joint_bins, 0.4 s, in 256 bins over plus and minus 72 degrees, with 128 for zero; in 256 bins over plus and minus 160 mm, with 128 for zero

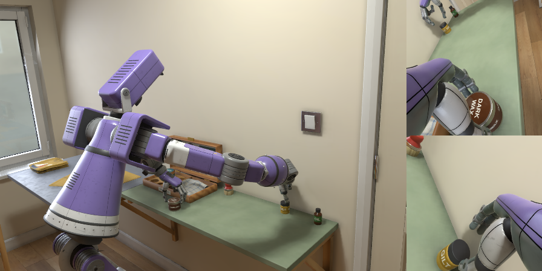R joints 83 56 -70 56 121 -39 -69, 625 -397 80, 25 0 -97, 74 64 19, 52, tips 15 13 125, 24 81 126, 6 81 126, -10 40 66. L joints 89 47 -103 129 33 -47 39, 343 28 46, 0 0 -100, -50 86 0, 60, tips 15 -9 125, 23 -84 126, 6 -83 125, -10 -40 66. Torso joints 440. Base. Camera -601 -1154 730, 68 69 -24, 70 -71 -6

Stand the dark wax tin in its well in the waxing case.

128 128 128 128 128 128 128 140 128 128 128 128 128 128 128 128 128 128 128 128 128 128 128 128 128 128 128 105 128 129 128 128 134 128 129 129 128 128 128 128 128 128 128 128
